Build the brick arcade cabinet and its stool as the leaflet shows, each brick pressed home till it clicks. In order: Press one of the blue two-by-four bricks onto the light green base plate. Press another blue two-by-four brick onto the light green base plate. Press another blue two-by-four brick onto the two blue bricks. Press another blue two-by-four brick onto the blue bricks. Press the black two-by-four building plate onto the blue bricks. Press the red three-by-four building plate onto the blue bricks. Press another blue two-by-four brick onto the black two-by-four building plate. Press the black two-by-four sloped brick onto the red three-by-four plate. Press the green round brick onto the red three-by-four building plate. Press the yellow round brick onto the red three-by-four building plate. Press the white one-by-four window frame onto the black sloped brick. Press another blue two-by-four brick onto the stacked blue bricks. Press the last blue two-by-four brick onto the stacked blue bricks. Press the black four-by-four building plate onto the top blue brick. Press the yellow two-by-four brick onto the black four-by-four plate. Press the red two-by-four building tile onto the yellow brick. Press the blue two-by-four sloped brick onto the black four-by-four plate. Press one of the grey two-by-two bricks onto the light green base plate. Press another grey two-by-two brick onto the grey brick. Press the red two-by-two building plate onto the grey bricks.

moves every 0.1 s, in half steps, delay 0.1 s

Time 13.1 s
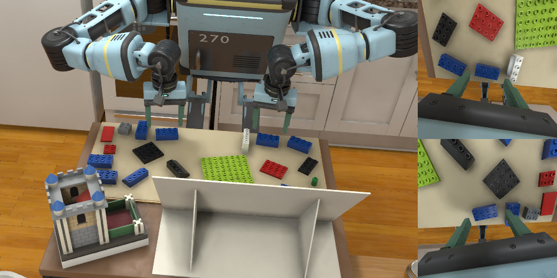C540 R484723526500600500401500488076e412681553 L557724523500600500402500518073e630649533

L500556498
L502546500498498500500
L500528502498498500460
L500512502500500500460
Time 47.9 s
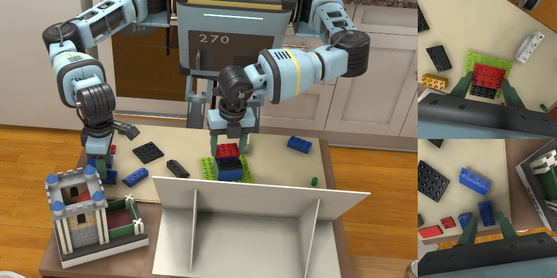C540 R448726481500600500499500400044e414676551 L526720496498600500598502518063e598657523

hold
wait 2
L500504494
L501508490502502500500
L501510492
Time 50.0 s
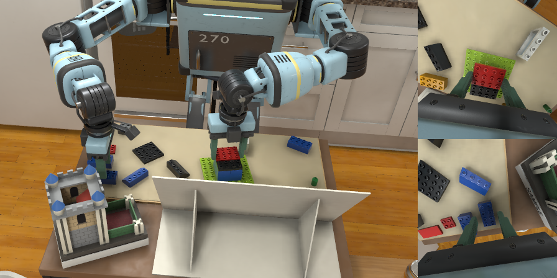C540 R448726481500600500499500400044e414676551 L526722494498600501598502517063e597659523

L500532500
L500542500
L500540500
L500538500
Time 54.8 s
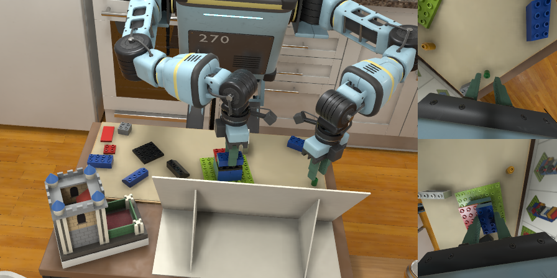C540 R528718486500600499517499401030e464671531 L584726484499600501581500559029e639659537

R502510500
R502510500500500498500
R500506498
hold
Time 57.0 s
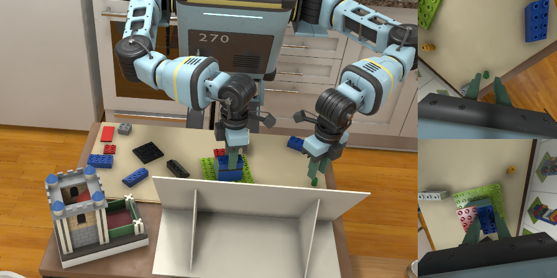C540 R528720486501600499517499402030e465673531 L584726484499600501581500559029e639660537

R500508500
hold
hold
hold
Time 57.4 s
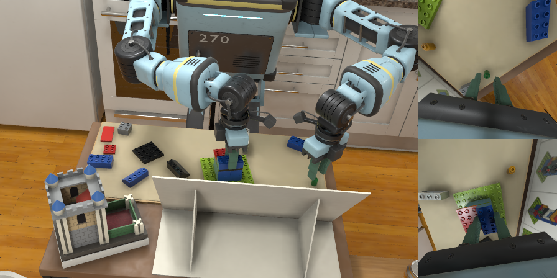C540 R528720486500600499517499401030e465673531 L584726484499600501581500559029e639659537

hold
R500504500
R500500500500500500512
hold
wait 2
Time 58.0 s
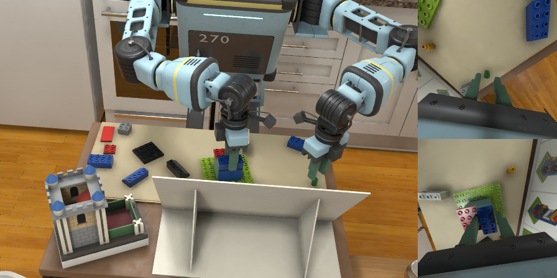C540 R528720486501600499517499401042e464673531 L584726484499600501581500559029e639659537

R500498500
R500490500
R498478500500498500500
R484466497500492500500
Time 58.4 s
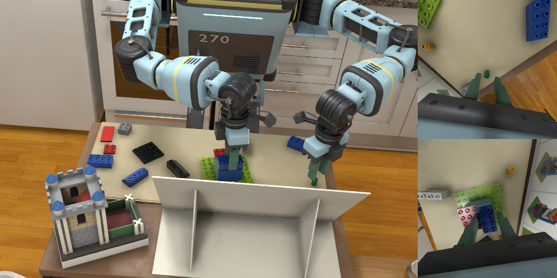C540 R528717486500600499519499402042e464672531 L584726484499600501581500559029e639659537

R462462493502486500534
R429478489502476502500e446486504
R403500489500464502500e421496509
R395528505500458500500e403512517
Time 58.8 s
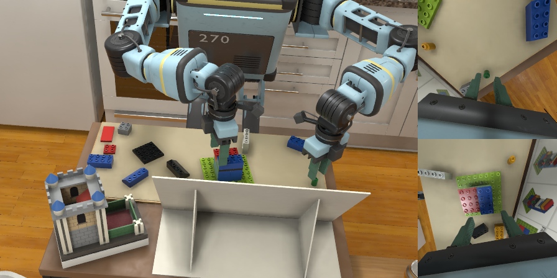C540 R511714484500600499539500408076e453669532 L584726484499600501581500559029e639659537

R404548521500458500500
R424552529500466502500
R446546528502476502500
R466534522502484500500
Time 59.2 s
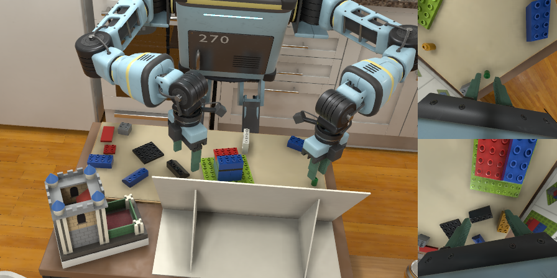C540 R497723490499600500558500419076e436675537 L584726484499600501581500559029e639659537

R481520513500492500500
R492508505
hold
hold
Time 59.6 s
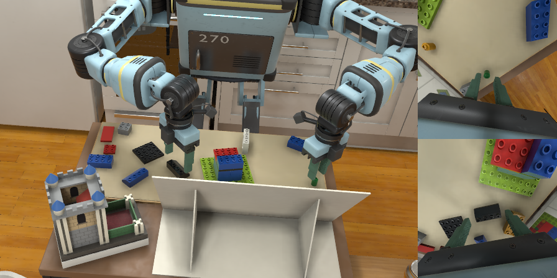C540 R495726492499600499561500421076e433676539 L584726484499600501581500559029e639659537

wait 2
R500506500
R498514498
R498526498
R500534498
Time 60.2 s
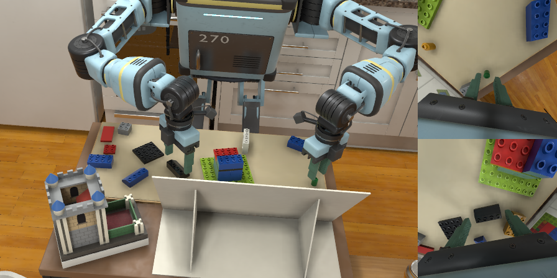C540 R494728491499600499561500421076e433678539 L584726484499600501581500559029e639659537

R500530500
R500518500500500500460
R500508500500500500460
R500504500500500500460
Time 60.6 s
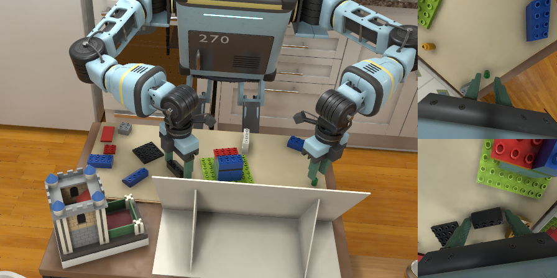C540 R494733491499600500561500421068e433680539 L584726484499600501581500559029e639659537

R500502500500500500460
R500498500500500500490
R500490500500500500490
R502476502500496500490
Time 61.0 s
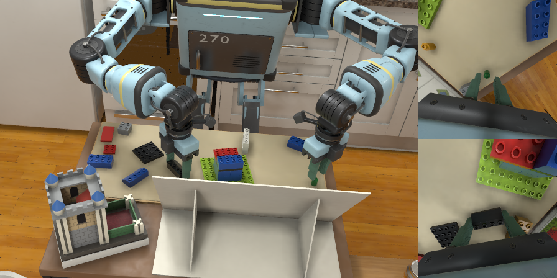C540 R494732491499600500561500421062e433680539 L584726484499600501581500559029e639659537

R511458511500480500500
R523444520500464500500
R536436531500448500500e511464491
R546438535500438500500e517462489
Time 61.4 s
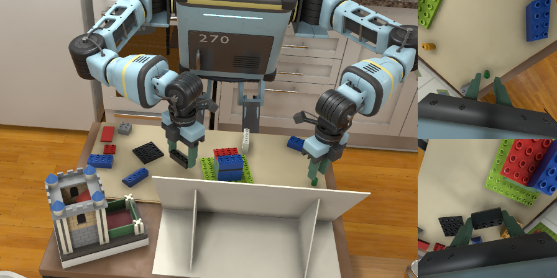C540 R500720496499600499582500443062e434674538 L584726484499600501581500559029e639659537

R558448530502434500500
R569458517502434500500
R576476499502434500500
R581490488500436500500
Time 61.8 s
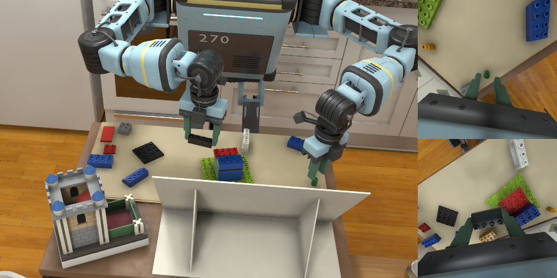C540 R513712499500600500599500484062e445669534 L584726484499600501581500559029e639659537

R575508481500446500500
R562520480500458500500
R537526489500474500500
R512524495498490500500
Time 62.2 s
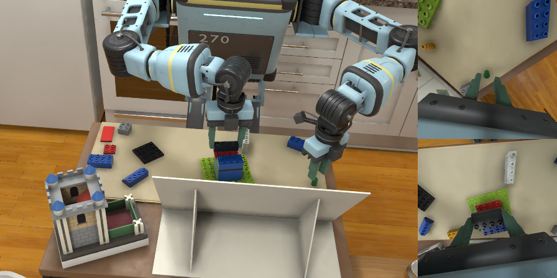C540 R527716495499600500599501516062e459670531 L585726484499600501581500559029e639659537

R500514500
hold
R500500500
hold
hold
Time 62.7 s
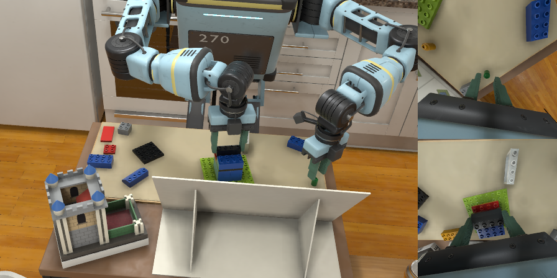C540 R527718495499600500599501517062e458671531 L584726484499600501581500559029e639659537

R500500500500498500500
hold
hold
R500506496502500500500
R499510492
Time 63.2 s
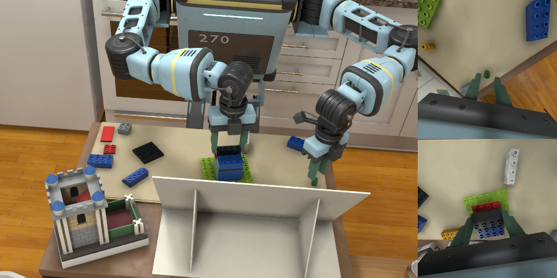C540 R527718495499600500598501517062e459671531 L584726484499600501581500559029e639659537

R501510492
R500508494
hold
R500502498
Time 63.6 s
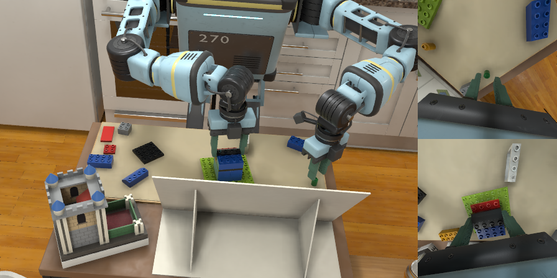C540 R527720494499600501598501518062e459672531 L584726484499600501581500559029e639659537

R502502498
R502502500
R502502502
R502502504
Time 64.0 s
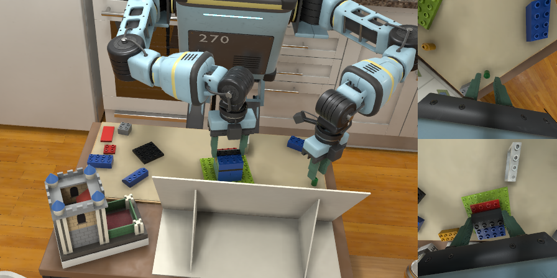C540 R527720494499600500598501517062e459672531 L584726484499600501581500559029e639659537

R500502504
R498502502502498498500
R496502500
R496502498
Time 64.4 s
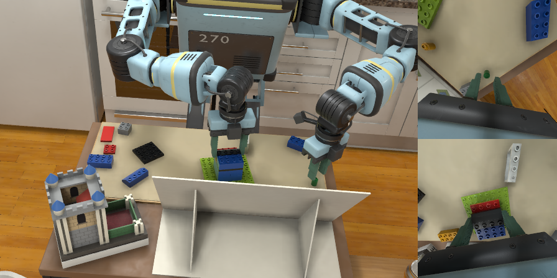C540 R527720494500600501598500518062e459672531 L584726484499600501581500559029e639659537

R498502498
R502504498
R502510498e502496500
R500518498
R500530498
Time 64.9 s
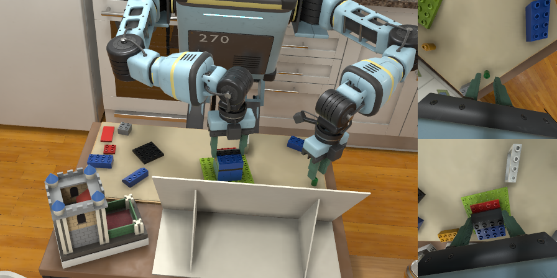C540 R526720494500600501598500518062e459671531 L584725484499600501581500559029e639659537

R500540498
R500538498
R500534498
R500522498
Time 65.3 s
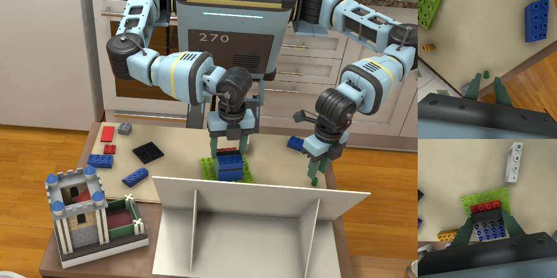C540 R526721494500600500598500518062e459672531 L584725484499600501581500559029e639659537

R500508498
R500506498
hold
hold
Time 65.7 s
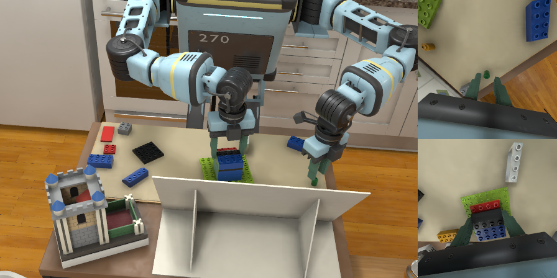C540 R526721494500600500598500518062e459672531 L584726484499600501581500559029e639659537

hold
hold
R500502498 L498514500500498502500
R500500498502500500512 L498526500498498502500
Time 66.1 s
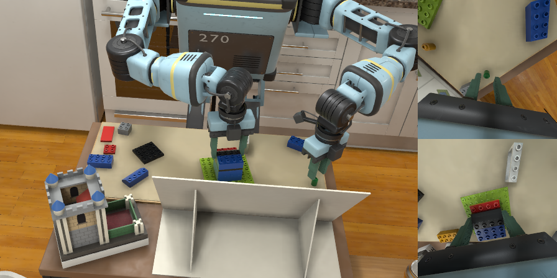C540 R526721494500600501598500518062e459672531 L584727484498600501581501559029e639660537

L498530500
L500526500498500500471
L500516500
hold
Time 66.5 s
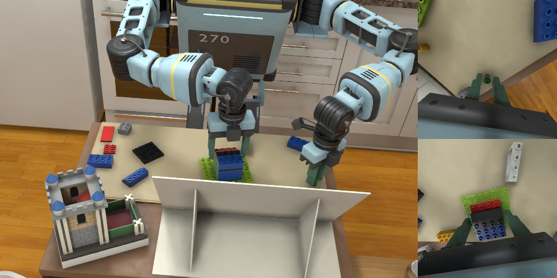C540 R526721494500600501598500518074e459672531 L584732484498600500580502559015e639662537

hold
R500498500 L500500500
R500490500 L500490500
R500478500498500500503 L494476504502502500500
R498456500498502502500 L473464512502506500500
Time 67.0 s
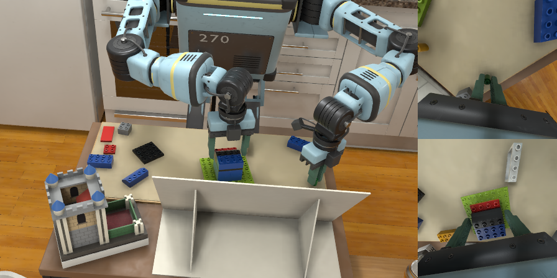C540 R527718494500600501598500518077e459670531 L584729484498600500581501559014e639661537

R486442499 L446458524500510500500
R452452493500504500500 L419456537500514500500e467472482
R415472486500506498500 L401458547500520500500e452468475
R390496490500508500500e409498518 L388460550500524498500
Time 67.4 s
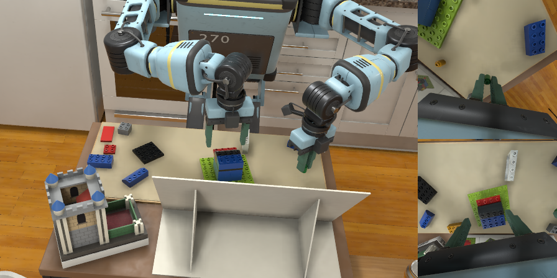C540 R517709492499600500599501515077e451666532 L568720492498600500587502550014e633656533

R384514498500508500500e400506527 L386462548500524500500
R384522502500508500500e399514535 L385466546500524500500
R383526504500508500500e405514540 L383470538500526500500
R383528506500508500500 L380478520502524500500
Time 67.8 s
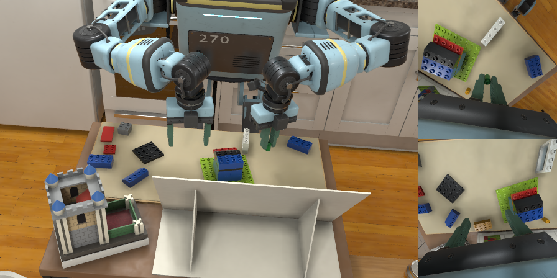C540 R495712492500600500600500510077e430668539 L546713501499600500594501535014e615651527

R383528506500510500500 L381488504500520500500
R385526506500508500500 L396504493500516502500
R385526508500508500500 L421518487500514502500e422510493
R389526506500508500500 L459526489e458510497
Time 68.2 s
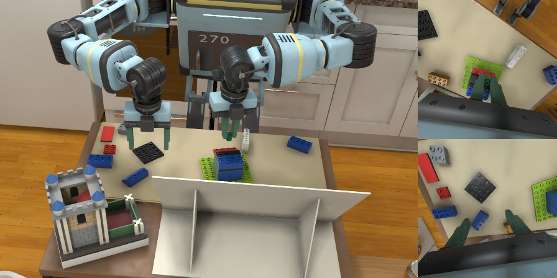C540 R469718494500600500600500504077e413672551 L522712501499600501598501521014e594653524

R393526505500508502500 L486526495e484516497
R409526506500506502500 L500518498e500514498
R430522503500504500500 Le502500500
R452520503 L502500500
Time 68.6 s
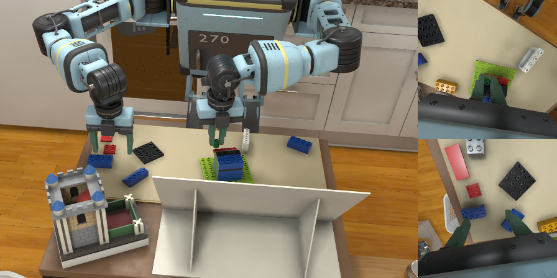C540 R446724495500600499600500498077e404673561 L519716500498600501598502519014e592654524

R474518502
R490510499
R498502500
hold
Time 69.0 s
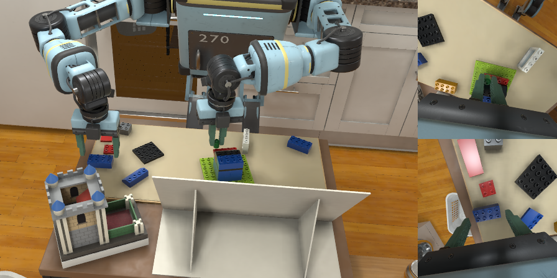C540 R443726496500600500600500498077e402674562 L519716500498600501598502519014e593654524

hold
hold
L500504494
L501508490500500502500
L500510494
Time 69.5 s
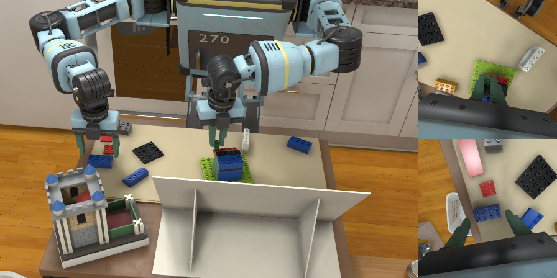C540 R443726496500600500600500498077e402674562 L519717499498600501598502519014e593655523

L500508496
L500506498
L500504498
L502504498
hold
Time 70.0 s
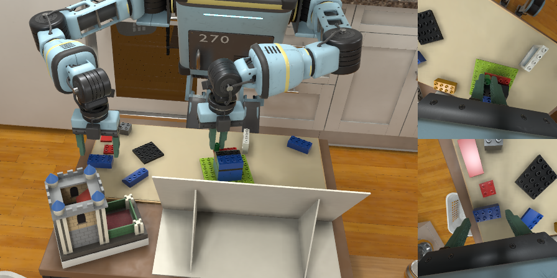C540 R443726496500600500600500498077e402674562 L519718499497600501598503519014e593656523

L502504500
L500504502500500500500
hold
L498504502
L496504500
L498504498
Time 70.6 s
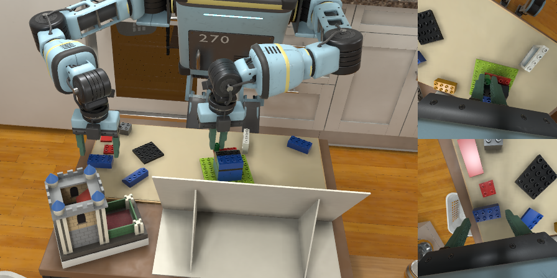C540 R443726496499600500600501498077e402674562 L519718499498600501598502519014e593656523

hold
L502502500
L500506500
L500510500
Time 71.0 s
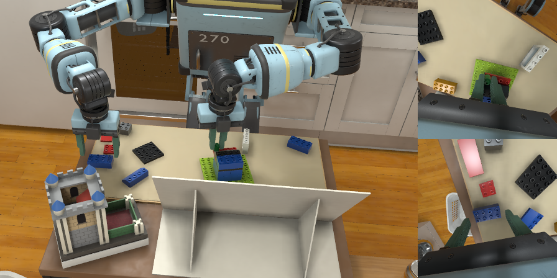C540 R443726496500600500600500498077e402674562 L519719499497600501598503519014e593656523

L500512500
L500516498
hold
hold
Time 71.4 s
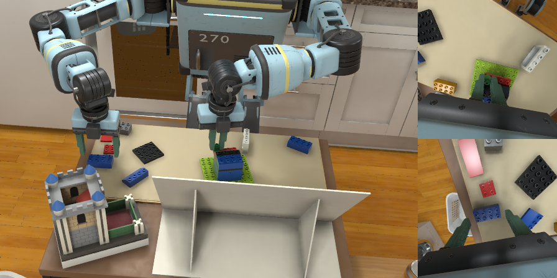C540 R443726496499600500600500498077e402674562 L519719499497600501598503519014e593657523

L500510498
L500504500
hold
L500502500
hold
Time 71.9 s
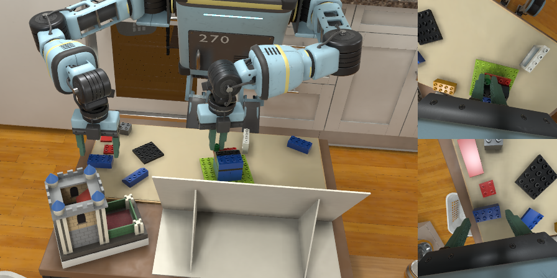C540 R443726496500600500600500498077e402674562 L519719499497600501598503519014e593657523

hold
hold
L500500498500500500512
hold
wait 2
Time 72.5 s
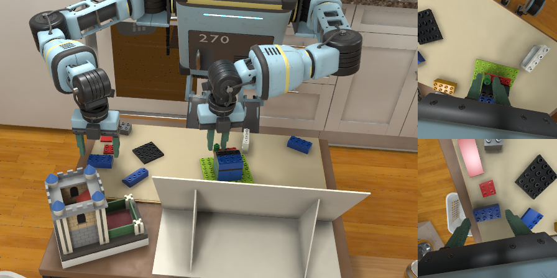C540 R443726496500600500600500498077e402674562 L519719499497600501598502519026e593657523

L500498500
L500490500
L500478500
L506458494500496500503
L517446483500490500500
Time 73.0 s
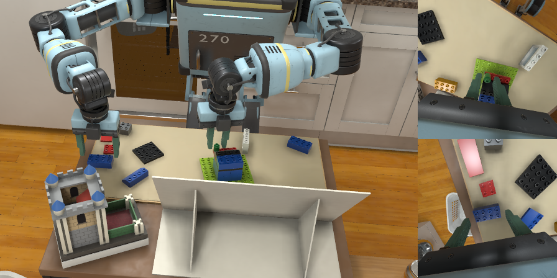C540 R443726496500600500600500498077e402674562 L519716499497600501598503520027e593654524

L539454459500482500500e518474503
L563474434500476498500e528484504
L577502423500470500500e538500503
L581528425500468500500
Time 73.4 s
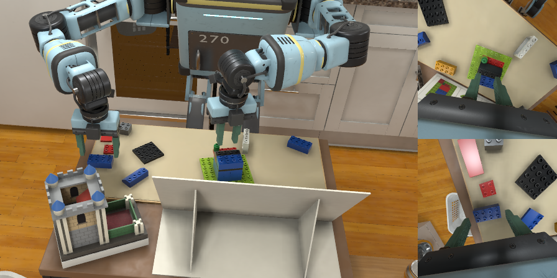C540 R442726496500600500600500498077e402674562 L529707488498600500594502534029e599651524

L581552435502470498500
L576560445500472498500
L561558458500478500500
L546550469498484500500
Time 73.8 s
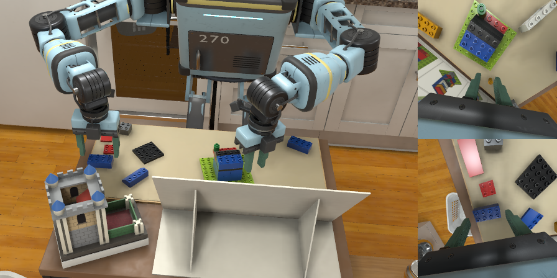C540 R443726496500600500600500498077e402674562 L547720474498600501583501555029e606659524

L529536480498490500500
L515524491500494500500
L504512496
hold
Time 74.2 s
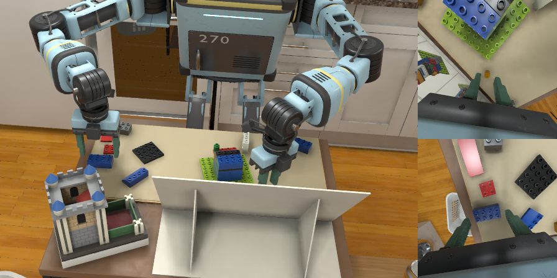C540 R443726496500600500600500498077e402674562 L551726471498600500580501560029e607662524

hold
hold
hold
L498512500
L498526500500500498500e492502499
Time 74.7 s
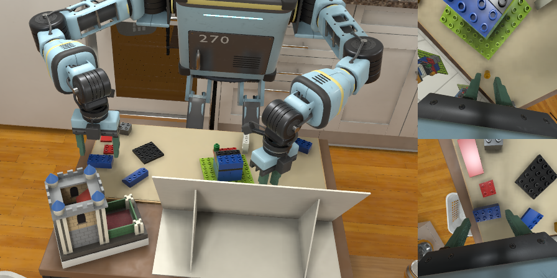C540 R443726496500600500600500498077e402674562 L551726471498600500580502559029e607662524

L500532502e494508500
L500526500500500500471
L502518500
L500506500
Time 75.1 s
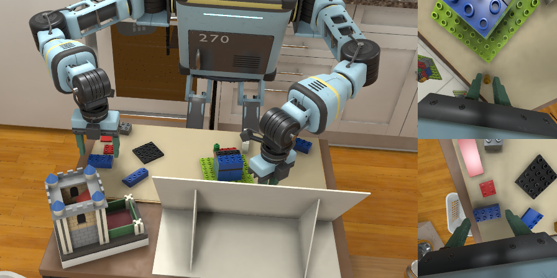C540 R443726496500600500600500498077e402674562 L551732471499600501580501559015e606665524

hold
L500498500
L500490500
L500478500500502500500
L497460508500506500500
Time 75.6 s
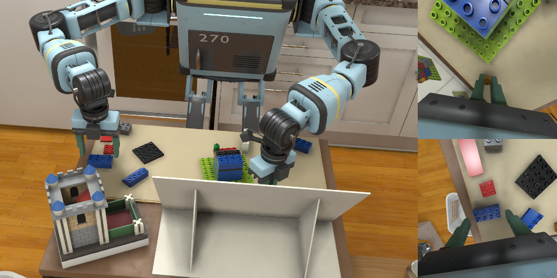C540 R443726496500600500600500498077e402674562 L551731471499600500581501559014e606663524

L491446519500512500500
L477436541500520500500
L466434562500526500500e514456507
L457440577500530500500e508454507
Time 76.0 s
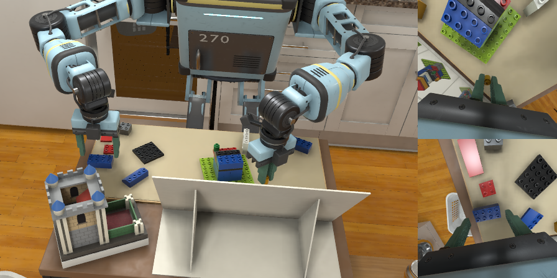C540 R443726496500600500600500498077e402674562 L546717479498600500588502547014e609656525

L448450587502532500500
L442466588502530500500
L440482582502528500500
L452512559502522500500
